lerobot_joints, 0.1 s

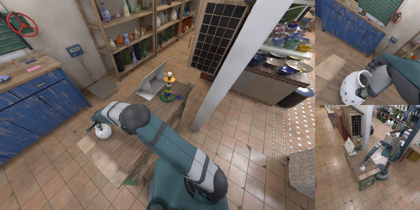R joints -67 53 80 9 17, 317 653 145, -14 10 -98, 60 80 0, 63, tips 15 8 124, 21 86 125, 4 87 125. Torso joints 681. Base. Head 7 52. Camera 15 182 847, 61 7 -79, 12 -99 0
{"j1.pos": -66.6, "j2.pos": 52.8, "j3.pos": 79.8, "j4.pos": 9.4, "j5.pos": 16.6, "grip.pos": 66, "thumb_x.pos": 15.2, "thumb_y.pos": 7.9, "thumb_z.pos": 124.2, "index_x.pos": 21.1, "index_y.pos": 86.2, "index_z.pos": 125.4, "middle_x.pos": 4.2, "middle_y.pos": 86.5, "middle_z.pos": 125.2, "t1.pos": 681.4, "forward.pos": 0.0, "left.pos": 0.0, "turn_left.pos": 0.0, "pan.pos": 6.8, "tilt.pos": 51.7}

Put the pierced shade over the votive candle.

{"j1.pos": -66.6, "j2.pos": 52.8, "j3.pos": 79.9, "j4.pos": 9.3, "j5.pos": 16.6, "grip.pos": 63, "thumb_x.pos": 15.2, "thumb_y.pos": 10.6, "thumb_z.pos": 124.2, "index_x.pos": 21.1, "index_y.pos": 83.8, "index_z.pos": 125.4, "middle_x.pos": 4.2, "middle_y.pos": 83.9, "middle_z.pos": 125.2, "t1.pos": 681.4, "forward.pos": 0.0, "left.pos": 0.0, "turn_left.pos": 0.0, "pan.pos": 6.8, "tilt.pos": 51.7}
